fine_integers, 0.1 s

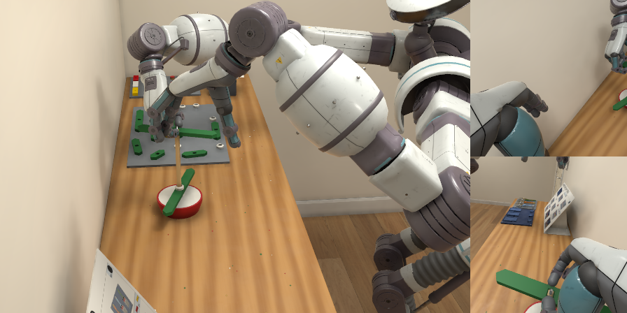R 742 310 242, -37 -10 -92, -7 99 -8, 10, tips 25 36 133, 27 77 136, 9 56 79. L 575 644 422, 0 0 -100, -100 0 0, 119, tips 21 14 152, 30 -130 154, 6 -130 154. Base. Camera 276 1542 904, 21 -85 -49, -97 -25 1
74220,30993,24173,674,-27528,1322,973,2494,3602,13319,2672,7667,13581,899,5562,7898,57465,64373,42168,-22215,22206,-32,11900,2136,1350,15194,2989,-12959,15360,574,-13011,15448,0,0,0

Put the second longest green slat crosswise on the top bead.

74219,30995,20573,681,-27518,1305,0,2494,4002,13219,2675,7255,13469,898,5564,8018,57490,64339,42187,-22214,22204,-20,11900,2136,1350,15194,2989,-12959,15360,574,-13011,15448,-10,-20,-1
